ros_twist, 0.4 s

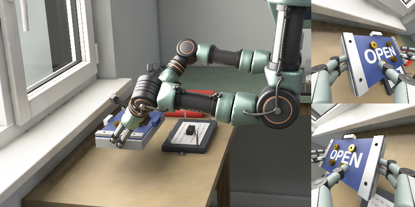R 523 -82 136, 48 57 -67, 34 -82 -46, 70, tips 0 -44 145, 12 44 146, -12 44 146. L 524 125 138, 48 -58 -66, -34 -82 47, 71, tips 0 44 146, 12 -43 146, -12 -44 146. Base. Camera 50 1436 664, 27 -91 -31, -96 -26 -5

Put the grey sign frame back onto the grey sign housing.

right_twist: {linear: {x: 0.000, y: -0.002, z: 0.000}, angular: {x: 0.00, y: 0.00, z: 0.00}}
right_gripper: {position: 0.055}
right_thumb: {thumb_x: 0.000, thumb_y: 0.000, thumb_z: 0.000}
right_index: {index_x: 0.000, index_y: -0.003, index_z: 0.000}
right_middle: {middle_x: 0.000, middle_y: 0.000, middle_z: 0.000}
left_twist: {linear: {x: 0.000, y: -0.002, z: 0.000}, angular: {x: 0.00, y: 0.00, z: 0.00}}
left_gripper: {position: 0.056}
left_thumb: {thumb_x: 0.000, thumb_y: 0.000, thumb_z: 0.000}
left_index: {index_x: 0.000, index_y: 0.000, index_z: 0.000}
left_middle: {middle_x: 0.000, middle_y: 0.000, middle_z: 0.000}
cmd_vel: {linear: {x: -0.031, y: -0.276}, angular: {z: -0.003}}
